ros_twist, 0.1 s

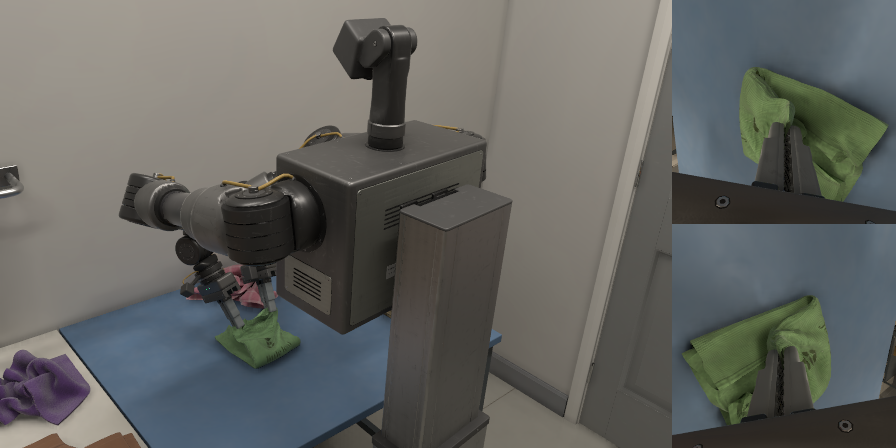R 443 -59 876, -54 13 -83, -84 -7 53, 3. L 439 45 876, -53 -17 -83, 84 -1 -54, 3. Base. Camera -666 824 1755, 65 -64 -41, -69 -72 4

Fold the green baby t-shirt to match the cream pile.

right_twist: {linear: {x: 0.043, y: -0.005, z: -0.063}, angular: {x: -0.01, y: 0.18, z: 0.06}}
right_gripper: {position: 0.002}
left_twist: {linear: {x: 0.044, y: 0.008, z: -0.067}, angular: {x: -0.02, y: 0.23, z: 0.00}}
left_gripper: {position: 0.003}
cmd_vel: {linear: {x: 0.000, y: 0.000}, angular: {z: 0.00}}
